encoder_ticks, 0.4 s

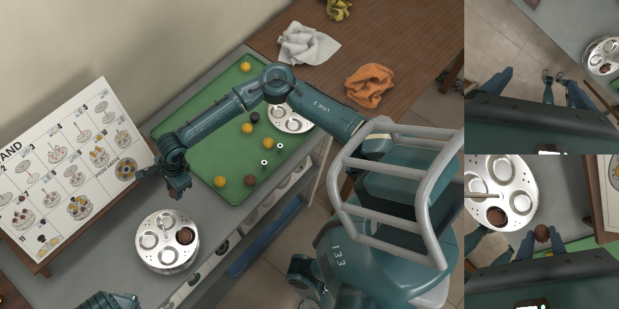R joints 99 22 -111 74 104 -70 -6, 559 -106 134, 5 8 -100, 82 -58 -1, 30. L joints 112 52 -97 86 103 -101 35, 495 307 303, 0 0 -100, 0 -100 0, 110. Torso joints 398. Base. Camera 232 401 1292, 15 -49 -86, -96 -28 -1
3177,2301,781,2894,3235,1253,1975,30,3321,2637,948,3031,3218,895,2447,110,398,0,0,2048

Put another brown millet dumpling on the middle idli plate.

3150,2097,796,2643,3275,1218,1998,29,3322,2637,948,3030,3219,894,2447,110,397,0,0,2048
